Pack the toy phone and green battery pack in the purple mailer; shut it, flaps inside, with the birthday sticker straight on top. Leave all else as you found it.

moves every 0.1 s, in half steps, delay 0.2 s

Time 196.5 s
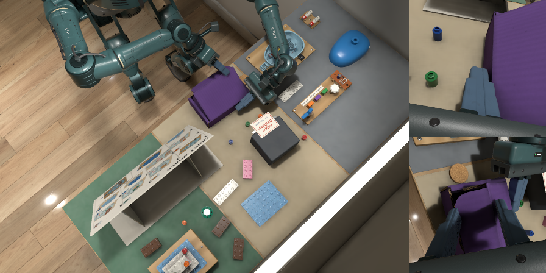C574 R497771386561576478547443432041e397723364 L509788357428550451444500583000e525753455

hold
R501502496
R504506491
R508512486500500500497
R509518484
R508520486
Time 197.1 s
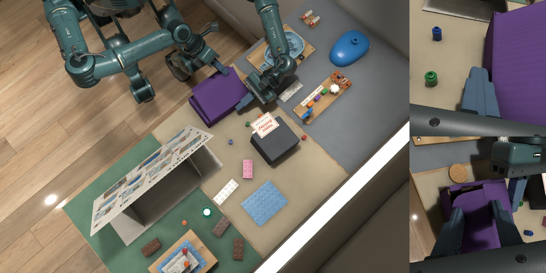C574 R497771385561576478547443432036e397723364 L509788357428550451444500583000e525753455

R504522491
R502522497498500499504
R501524498
R501524498
hold
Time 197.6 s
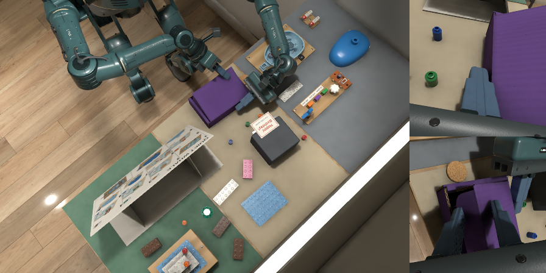C574 R499776384561576478547443432035e397726364 L509788357428550451444500583000e525753455

hold
R502502497
hold
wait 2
R497502500511500508506
R492504507524502518518
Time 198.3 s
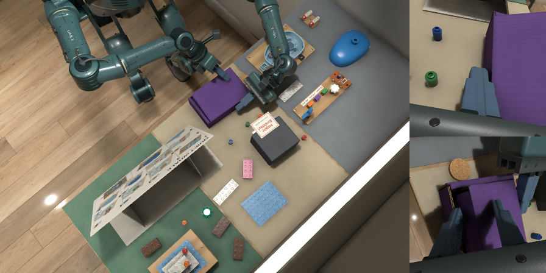C574 R498779384561576478547443433038e398727364 L509788357428550451444500583000e525753455

R492502511530502520500
R493500517530500520516
R492502514525500516500
R492506511516500512500e502502501
R493516510510498507500e500502500
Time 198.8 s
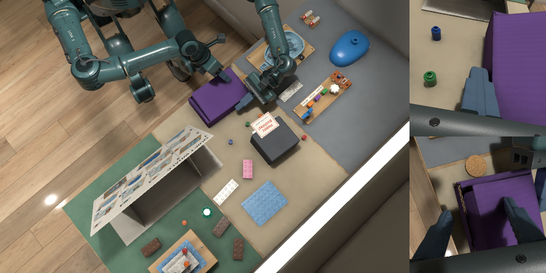C574 R497779386548588496553467422066e399728364 L509788357428550451444500583000e525753455

R495522506
R496524505
R498526503
R499526502
R499524502
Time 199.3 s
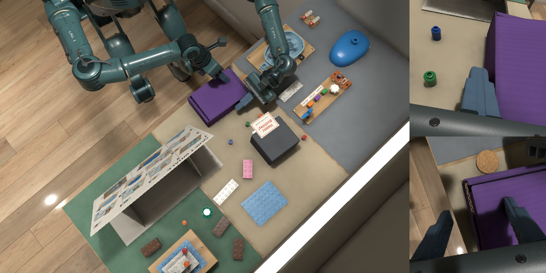C574 R495783388545589502555474421066e399729365 L509788357428550451444500583000e525753455

R500520500
R500518500
hold
R500516500
hold
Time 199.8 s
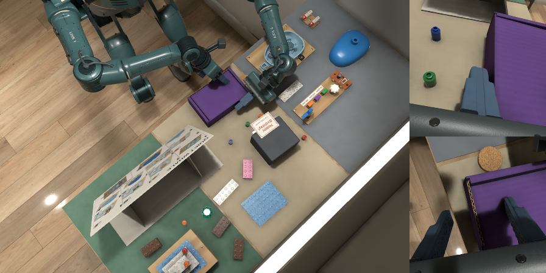C574 R495786388545589501555473421066e399731364 L508788357428550451444500583000e525753455

hold
R499502502 L502484497
R498484503 L504466495
R489456505504500501500 L507446498495502496500
R477436501506500499460 L508436503489504492540
R453448486512502497460 L503448512482504487540
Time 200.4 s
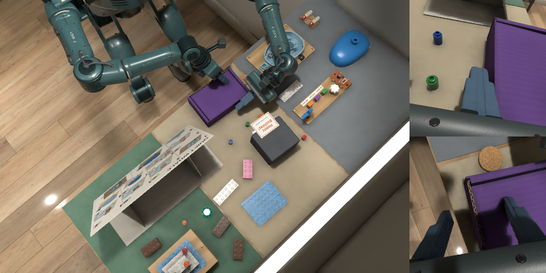C574 R495785389545590502555474421066e399731364 L509785357428550451444500583000e526752454

R431466469519502494460 L501470518476506485540
R421476462524500495460 L502480521473508483533
R421478462524500495460 L503482520471508482500
R420478464524500495464 L501482518471508482500e517498537
R420478464522500494500 L500484517473508483500
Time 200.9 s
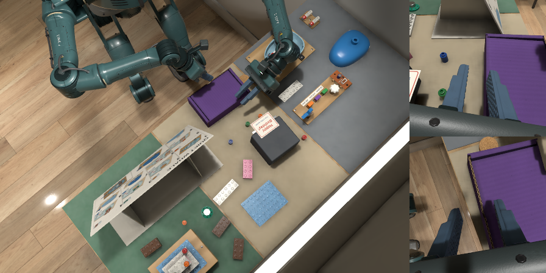C574 R481773383548587513553483417036e382729358 L510773360432549446449522583029e531748463

R426480466522500494500 L501486516473508483500
R435482470519500494500 L501488516473508483500
R452486477515500496500 L499490514473508483500
R469490485508500499500 L501490513473508483500
R486496492504500501500 L501492513473508483500
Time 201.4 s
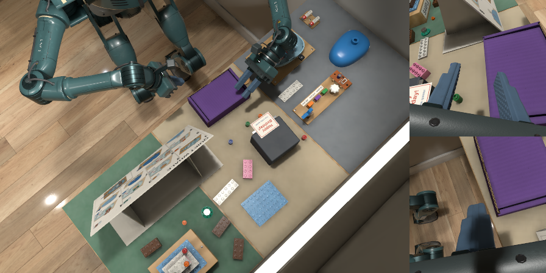C574 R460767374553579530553497415000e357735357 L510769365436545438462551577044e535749473

L501494513472508484500
L500496510470508483500
L500498510473508483500
L499498512473506483500
L499500512473506483500
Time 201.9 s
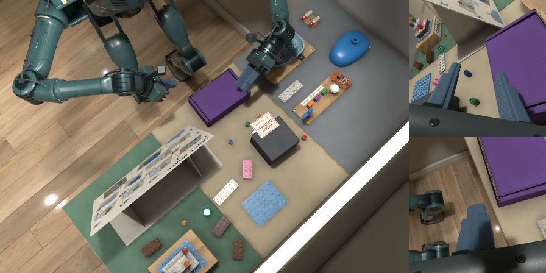C574 R456766372553578533553500415000e353736357 L510767368438538431478575562044e536753480

L499504512473508483500
L500504510473508483500
L499506512473508483500
L499510512473508483500e495518516
L499512512473508483500e495518516
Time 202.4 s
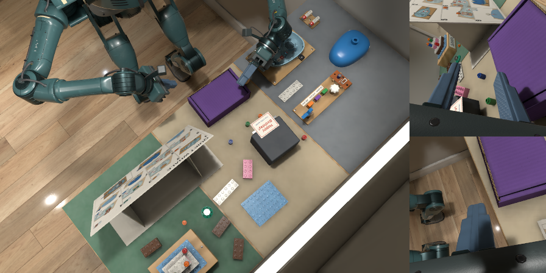C574 R456766372553578533553500415000e353736357 L510767371439530427496591541044e535758485

L501512513475508484500
L500510510481506489500
L501506506489502495500
L500504503495502496500
hold
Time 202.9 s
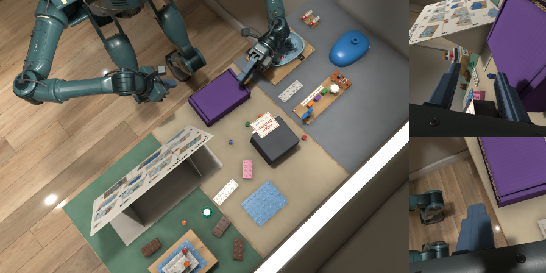C574 R456766372553578533553500415000e353736357 L510770374438522425512598518044e534763489

L500500500500500500500
hold
hold
B503504498
B507509494
B511516490
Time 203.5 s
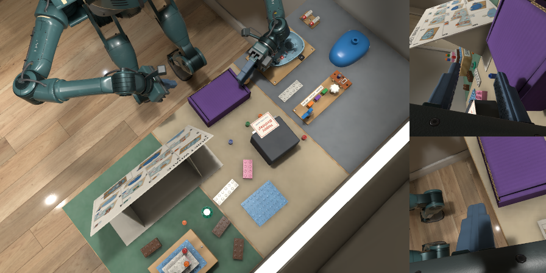C574 R456766372553578533553500415000e353736357 L510770375438521425513598516044e533764490

R500502500 B514521486
B518526483
B521530481
B523533479
B524533478
